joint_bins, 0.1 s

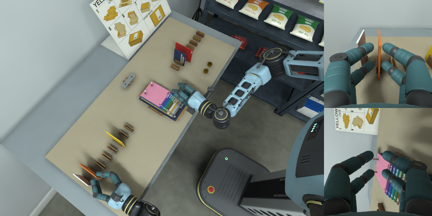R joints 50 21 -90 98 -25 -91 -91, 555 -60 938, 94 -21 -25, -28 -11 -95, 13, tips 19 -15 131, 19 15 131, -19 15 131, -19 -15 131. L joints 73 64 -123 86 -61 -49 -113, 614 406 921, 100 -2 -9, -2 -100 0, 13, tips 19 15 131, 19 -15 131, -19 -15 131, -19 14 131. Torso joints 738. Base. Camera 386 323 1674, 23 -34 -91, -84 -54 -1

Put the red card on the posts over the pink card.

133 138 120 131 126 132 113 31 128 128 128 128 128 128 128 128 128 128 128 128 128 128 128 128 128 128 128 29 128 128 128 128 128 128 128 128 128 128 128 128 128 128 128 128
